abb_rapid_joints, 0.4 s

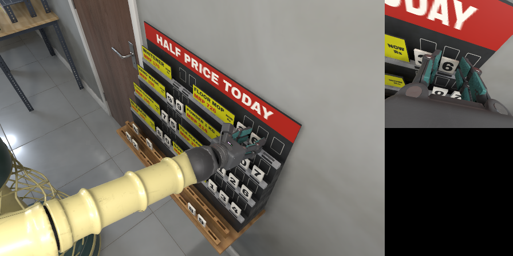R joints 110 15 57 74 -26 -1 143, 1028 157 380, 62 71 -34, 76 -65 0, 44. Torso joints 654. Base. Camera 939 -358 989, -11 66 -74, 99 17 -1
MoveAbsJ [110.1,15.3,57.2,74.0,-26.1,-1.1,143.4], vmax, fine, tool0;
g_MoveTo 44.1;
Set_torso [654.3];
Set_base [0.0,0.0,0.0];

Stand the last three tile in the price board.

MoveAbsJ [113.5,18.8,53.5,84.0,-24.3,4.5,142.9], vmax, fine, tool0;
